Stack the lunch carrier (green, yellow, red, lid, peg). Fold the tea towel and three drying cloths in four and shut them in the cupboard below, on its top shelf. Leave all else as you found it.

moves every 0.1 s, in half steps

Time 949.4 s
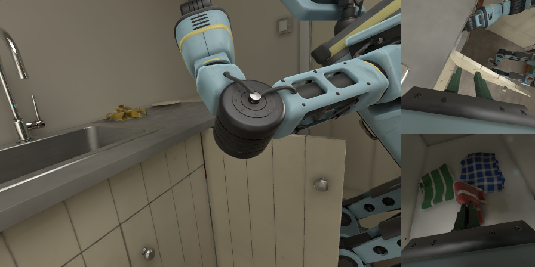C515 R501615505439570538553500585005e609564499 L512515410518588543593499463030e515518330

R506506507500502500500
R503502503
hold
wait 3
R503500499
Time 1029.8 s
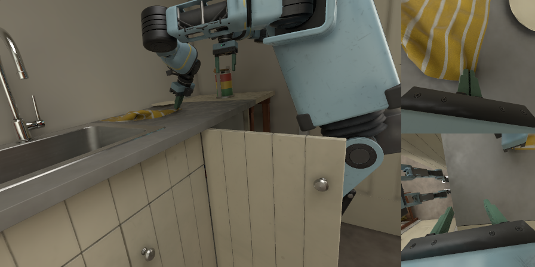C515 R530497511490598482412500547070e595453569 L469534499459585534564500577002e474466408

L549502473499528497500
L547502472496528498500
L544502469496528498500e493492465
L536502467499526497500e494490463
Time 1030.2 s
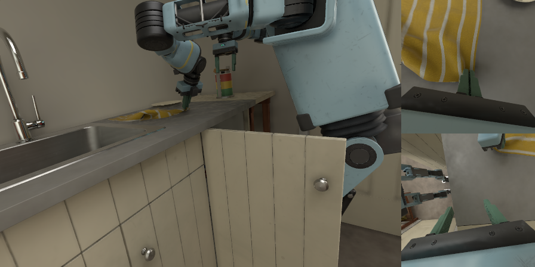C515 R530497511490598482412500547070e595453569 L479534493468586540579500562002e473465400

L530502465501526498500
L529502462498526499500
L529500462498526499500
L529500462498526499500
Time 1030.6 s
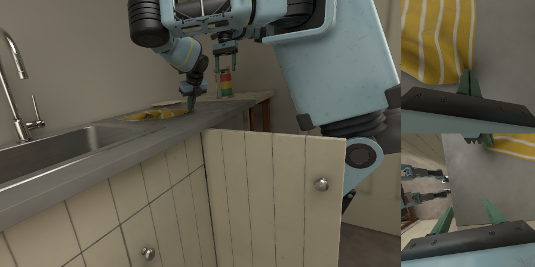C515 R530497511490598482412500547070e595453569 L486534485477586545589500545002e472464391

L527500462498526499500
L525500461498528499500e500488454
L521500457500528500500e502486451
L519500451500530500500
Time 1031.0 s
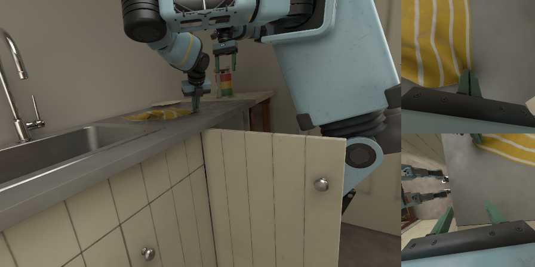C515 R530497511490598482412500547070e595453569 L491533476487586549597500526002e472462381

L516502446498530499500
L514500447500530500500
L515502450501528498500
L512500457501524498500
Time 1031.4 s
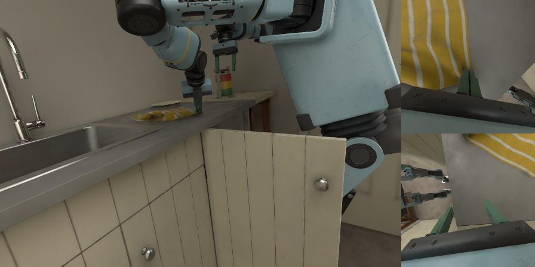C515 R530497511490598482412500547070e595453569 L495534465499586550600499504002e474460367

L508500471500516500500
L505500483497510501500
hold
L500500500500502500500
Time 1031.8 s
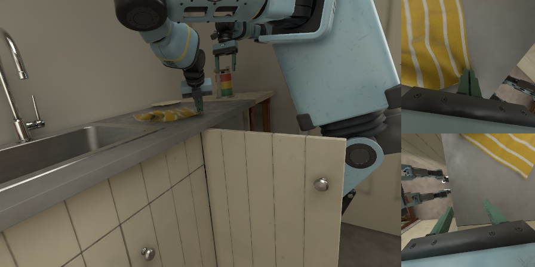C515 R530497511490598482412500547070e595453569 L496534460503587550600500495002e475459363

hold
hold
R495502502500498500500
R485506504502494501494
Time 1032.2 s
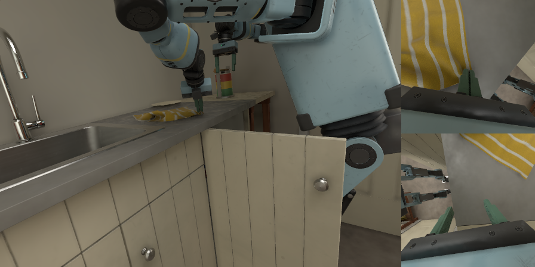C515 R530497511490598482412500547070e594454569 L496534460503587550600500495002e475459363

R470514509504488500500
R452520515505480498488
R440524518507476499500
R435526520509474499494
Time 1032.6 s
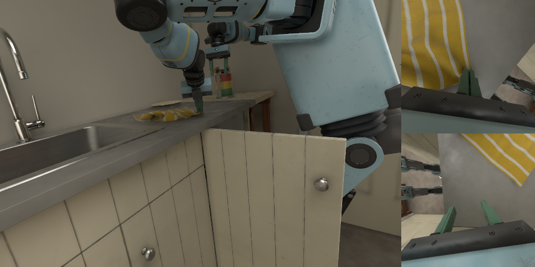C515 R520501514494599485406499535058e587456566 L496534460503587550600500495002e475459363

R434528522509472499500
R434528522507472499494e448504469
R432528521509472499500
R432526521509472499494
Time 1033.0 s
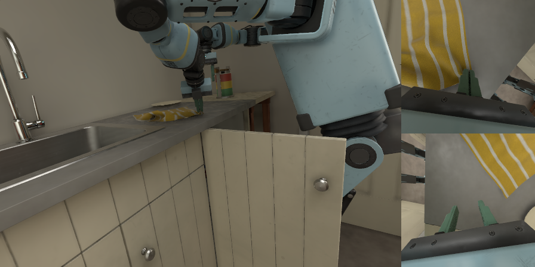C515 R508506518497599489401499517046e575457559 L496534460503587550600500495002e475459363

R434530522509474499500
R434528522509476499497
R438532519506476501500
R441534516506478502500
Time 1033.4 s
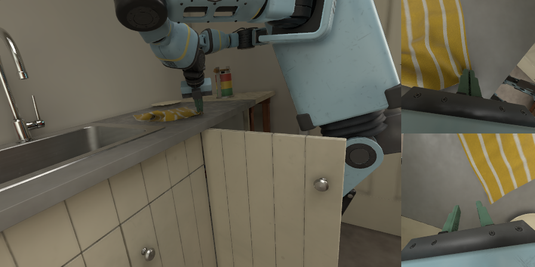C515 R491514523501600495400500495037e564461550 L496534460503587550600500495002e475459363

R445536518506480502500
R445536518504482502495
R445536516504482502500
R444536515506482502500
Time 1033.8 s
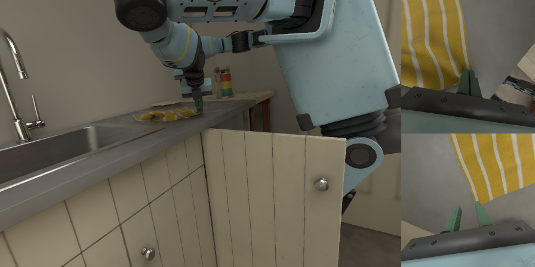C515 R479522527501600497402500480032e555465539 L496534460503587550600500495002e475459363

R448534515506484502500
R455528513504486502500
R470518509502490501500
R482510506501494503497
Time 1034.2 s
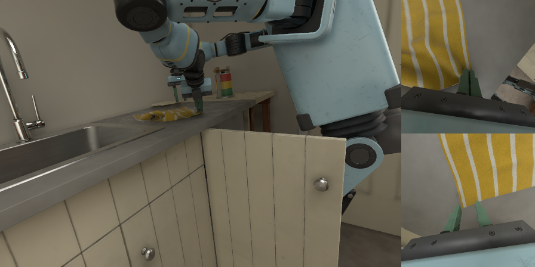C515 R470528529501600499405501470032e547469523 L496534460503587550600500495002e475459363

R492504503
hold
R498500499
hold
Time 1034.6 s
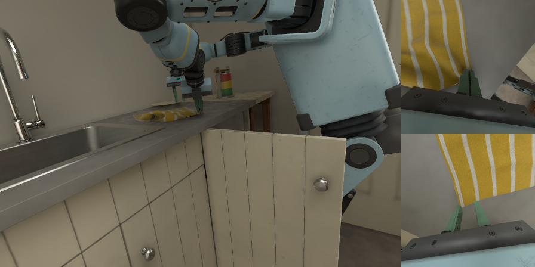C515 R469528529500600500405500469029e546469521 L496534461503587550600500495002e475459363

hold
hold
hold
hold
R502504501
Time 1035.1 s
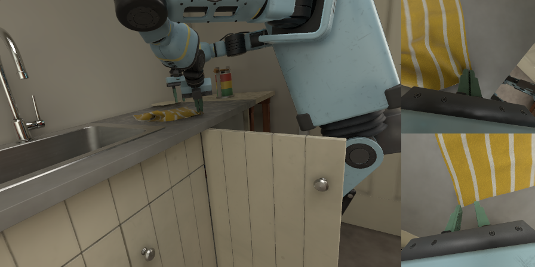C515 R469528529500600500405500469029e546469521 L496534460503587550600500495002e475459363

R503508499500496500500
R503514499500492500500
R503516497500492500500
R505518498500492500500
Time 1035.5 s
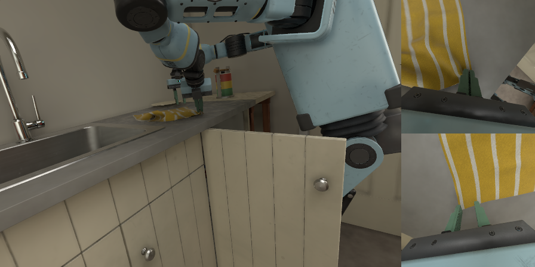C515 R470531529500600500406500465029e547470522 L496534460503587550600500495002e475459363

R505516498500492500500
R504514500500492500500
R503510499
R501506498500498500500
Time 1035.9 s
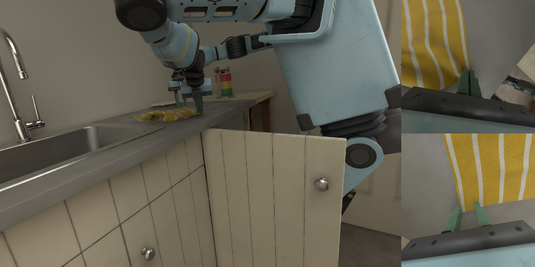C515 R471534529500600500408500460029e548472524 L496534460503587550600500495002e475459363

hold
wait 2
R500502500
R500508500
R500510500
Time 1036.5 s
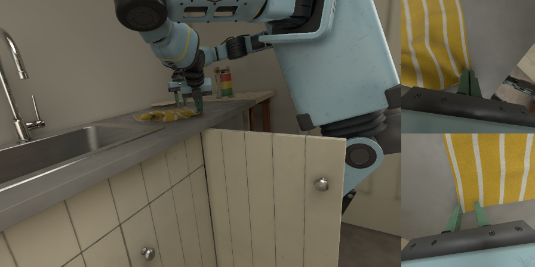C515 R471535529500600500408500460029e547473524 L496534460503587550600500495002e475459363

R500508500
R500506500
R500506500
R500508500
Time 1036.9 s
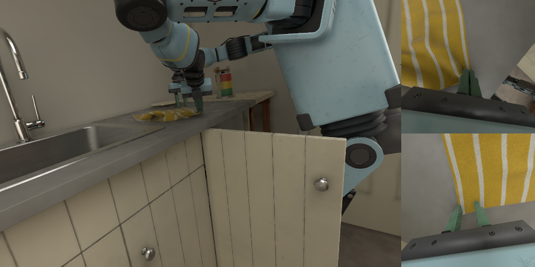C515 R471536529500600500408500460029e547473524 L496534460503587550600500495002e475459363

hold
R500508500 L500502500
hold
hold
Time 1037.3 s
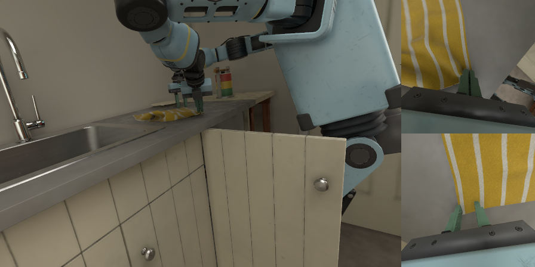C515 R471536529500600500408500460029e547473523 L496534460503587550600500495002e475460363

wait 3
R500506500500498500492
hold
R500508500
hold
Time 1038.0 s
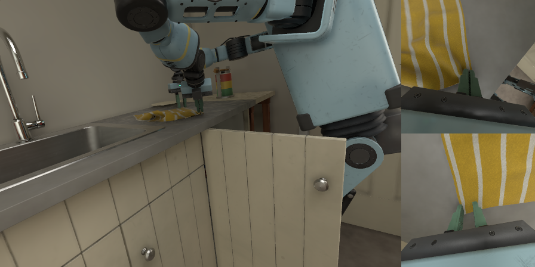C515 R471536529500600500409500459022e547473523 L496534460503587550600500495002e475460363

R500508500500500500494
hold
hold
hold
R500506500500502500493
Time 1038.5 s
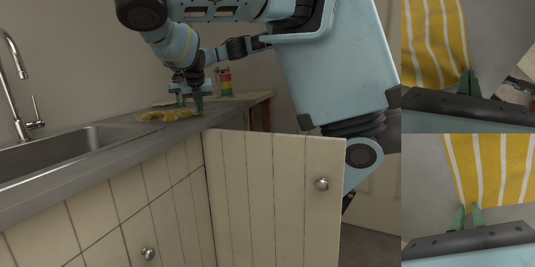C515 R471536529500600500409500459017e547473523 L496534460503587550600500495002e475460363

hold
R500508500500500500500
hold
R500508500500500500496
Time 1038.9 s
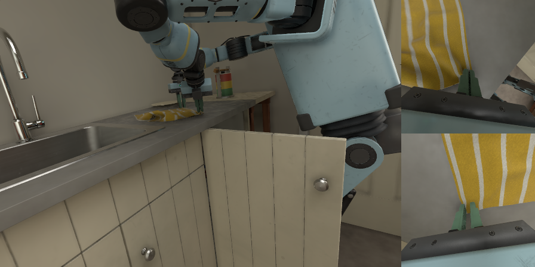C515 R471536529500600500409500459006e548473524 L496534460503587550600500495002e475460363

hold
R500508500500500500503
hold
R500508500500500500495
hold
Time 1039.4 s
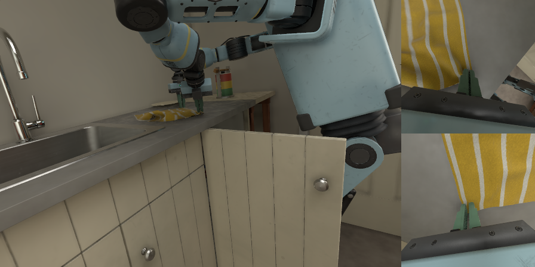C515 R471536529499600500409500459001e548473524 L496534460503587550600500495002e475460363

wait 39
R500510500
hold
hold
R500508500
hold
hold
hold
hold
hold
hold
hold
hold
hold
hold
R504508502
R512506503499504497500
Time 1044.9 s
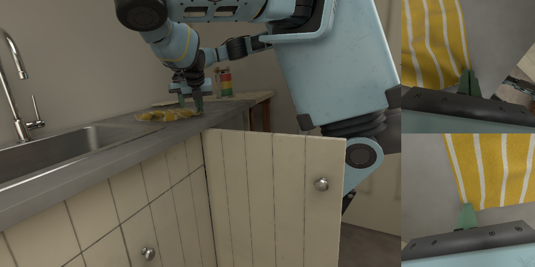C515 R471536528499600500409499459000e548473525 L496534460503587550600500495002e475460363

R521506507499508497500
R529506508500512500500
R535506510500514500500
R535506509499514497500
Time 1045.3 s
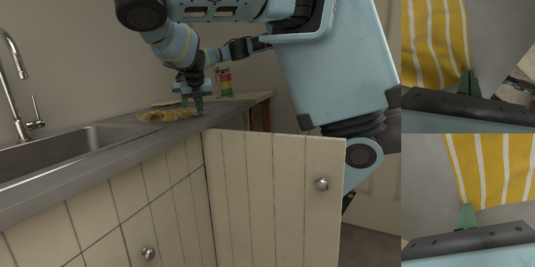C515 R476536530499600500406500467000e553474535 L496534460503587550600500495002e475460363

R535506509499514497500
R536506507499514497500
R538506508499514497500
R538506508498514499500 L500500500
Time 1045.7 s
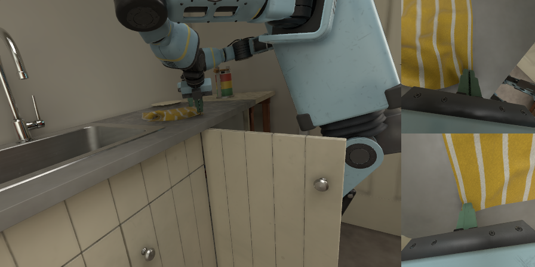C515 R483536531500600500403500477000e559474543 L496534460503587550600500495002e475460363

R539506506500514500500
R538506503501514498500
R538506503499514497500
R538504503499514497500
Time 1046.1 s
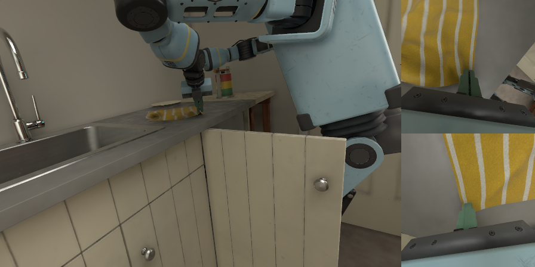C515 R491536532500600500401500487000e565474551 L496534460503587550600500495002e475460363

R539504501499514497500
R537504500500516500500
R537504500500516500500
R538504499499514497500
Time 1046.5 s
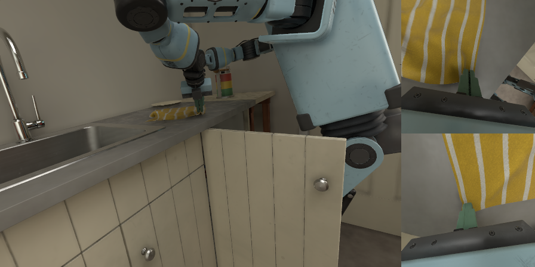C515 R499536532500600500400500498000e572474556 L496534460503587550600500495002e475460363

R536504496499514497500
R536504496500514500500
R536504496500514500500
R537504494499514497500
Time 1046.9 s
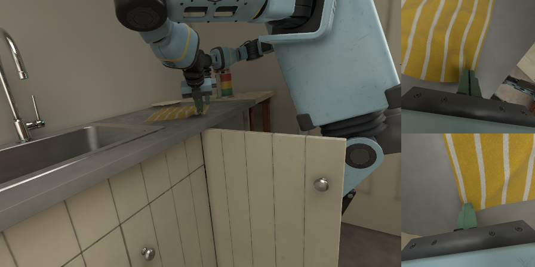C515 R506536532500600500400500508000e577475560 L496534460503587550600500495002e475460363

R537506494499514497500
R537504494500514500500
R538504492500514500500
R536504492499514497500
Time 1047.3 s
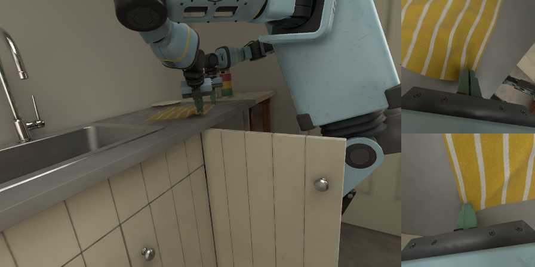C515 R514536530500600500402500518000e583475564 L496534460503587550600500495002e475460363

R534504491499514497500
R535504489501514498500
R536504487501516498500
R534504486501514498500
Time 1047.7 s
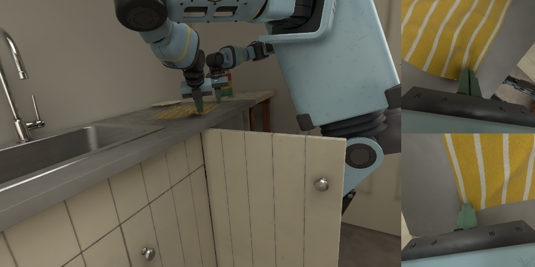C515 R521536528500600500404500529000e587476566 L496534460503587550600500495002e475460363

R534504486498514499500
R534504486498514499500
R537504485501514498500
R535504484501514498500
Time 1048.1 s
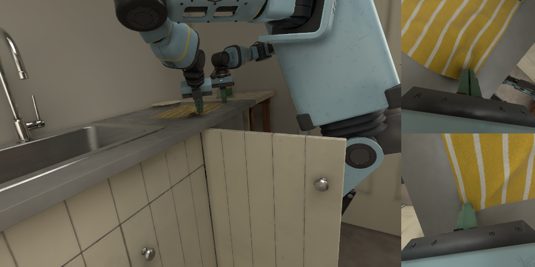C515 R528536525500600500408500538000e591477568 L496534460503587550600500495002e475460363

R533504484498514499500
R532504481498514499500
R531504478501514498500
R530504480501514498500
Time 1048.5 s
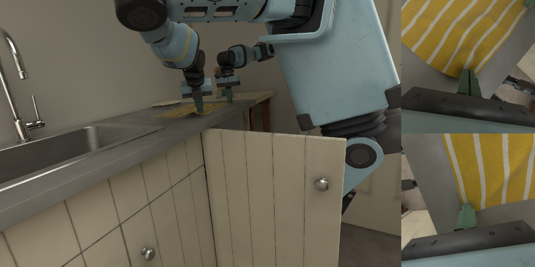C515 R534536521500600500412500547000e594477569 L496534460503587550600500495002e475460363

R532504481499516497500
R531504483498514499500
R527504483500512500500
R522502485501510498500
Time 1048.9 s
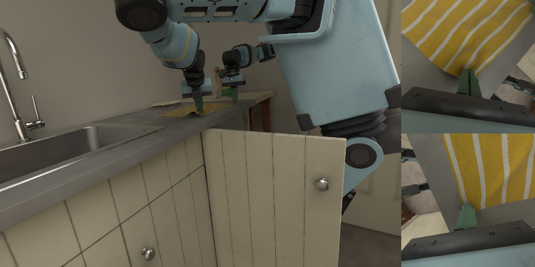C515 R540536517500600500417500556000e597478569 L496534460503587550600500495002e475460363

R515502491
R507504494498504499500
hold
R503504499500500500500
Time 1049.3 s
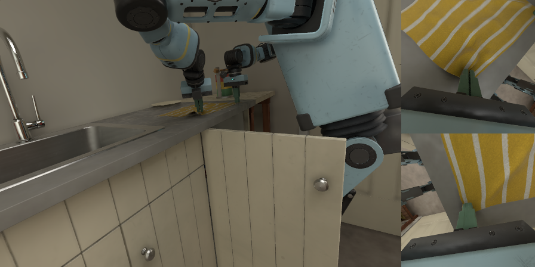C515 R542536516500600499419501559000e597479570 L496534460503587550600500495002e475460363

hold
hold
L500500500500502500500
L500500500500506500500
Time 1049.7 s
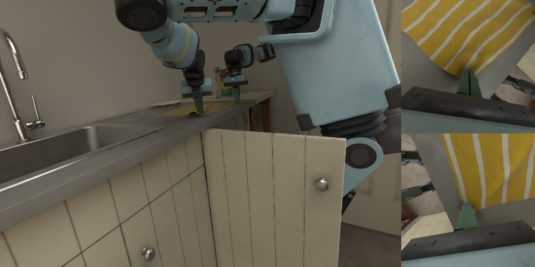C515 R542536516500600500419500559000e597479570 L496534460503587550600500494002e475460363

L499502497500512500500
L500502496500518500500e502488501
L500500496500522500500
L500502496500526500500
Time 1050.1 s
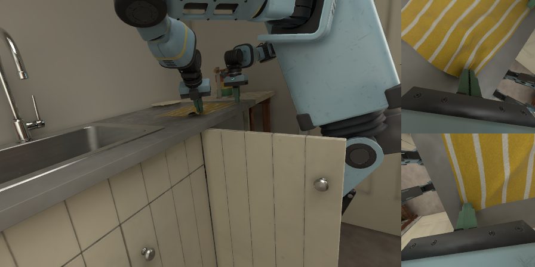C515 R542536516500600500419500559000e597479570 L496534460509587549598500482002e475457362

L499502493500526500500
L499502493500526500500
L501502494500526500500
L501504494498524499500
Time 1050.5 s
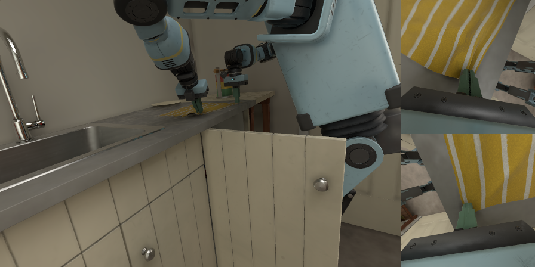C515 R542536516500600500419500559000e597479570 L496534458519586547593500463002e476457361

L499506493498522499500
L500508496500522500500
L498508495500518500500
L500508496499516502500
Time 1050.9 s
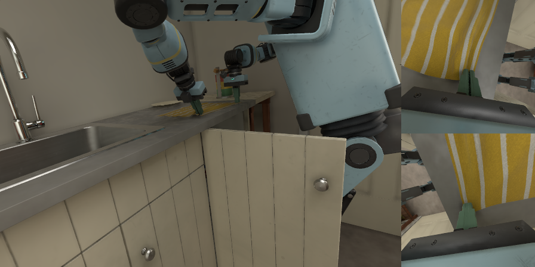C515 R542536516500600500419500559000e597479570 L496536457526586543586499449002e475459362

L499506497499510502500
L498504499500506500500
hold
hold
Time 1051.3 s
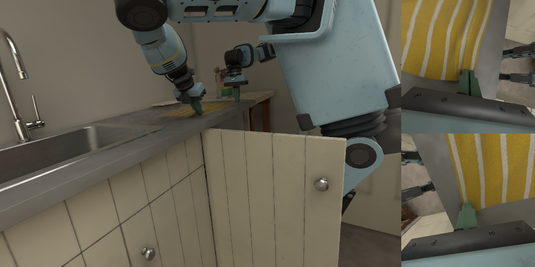C515 R542536516500600500419500559000e597479570 L496536457529586542583500444002e475460362

hold
L499502497
L499504497
hold
L498504499
hold
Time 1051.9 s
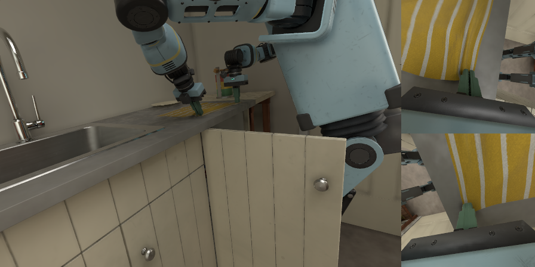C515 R542536516500600500419500559000e597479570 L496537457528586542583500444002e475460362

L501506498499500502516
L502506496
L504504495498500499515
L507504494
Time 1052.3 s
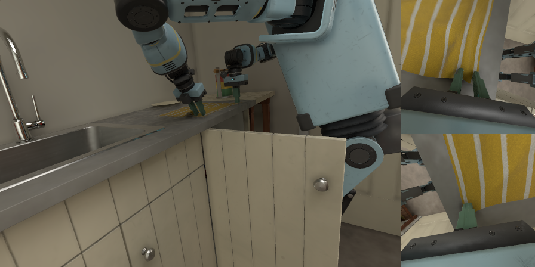C515 R542536516500600500419500559000e597479569 L496537456528586542583500444023e475460362

L509504493498500499507
L509504493
L509504493499500502506
L509504493
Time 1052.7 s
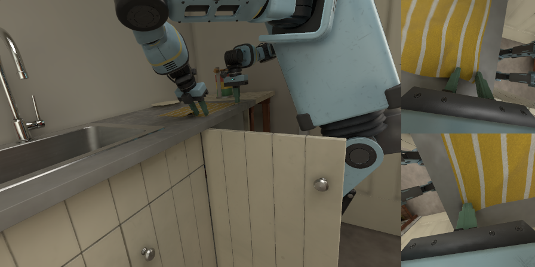C515 R542536516500600500419500559000e597479569 L498537455528586542583500444035e476460361

L509504495
L505506498
hold
hold
R502502501 L503504499
